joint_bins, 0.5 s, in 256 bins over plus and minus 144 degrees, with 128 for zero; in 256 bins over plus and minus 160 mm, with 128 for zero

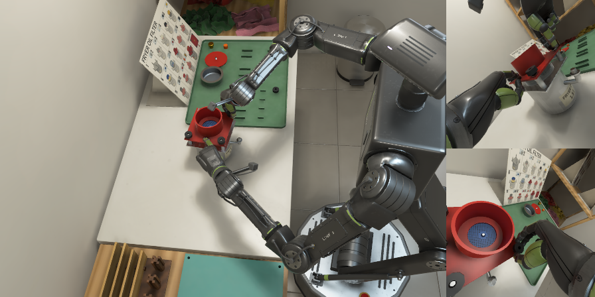R joints 87 23 -100 87 54 -94 117, 560 -145 926, -1 1 -100, 64 -77 -1, 20, tips 13 29 124, 24 64 125, 6 64 125, -10 40 63, -21 39 57. L joints 32 23 -41 85 59 -26 -23, 591 30 875, 41 -40 -82, -59 56 -58, 0, tips 33 -78 95, 29 -110 121, 5 -40 64, -10 -38 58, -22 -37 55. Torso joints 446. Base. Camera 199 757 2087, 24 -52 -82, -95 -29 -9

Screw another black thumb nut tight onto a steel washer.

127 124 130 121 131 122 135 63 125 109 133 129 139 131 128 138 132 128 128 128 128 128 129 128 128 128 128 128 128 128 0 128 128 128 129 129 128 128 128 128 128 128 128 128 128 128 128 128 128 128
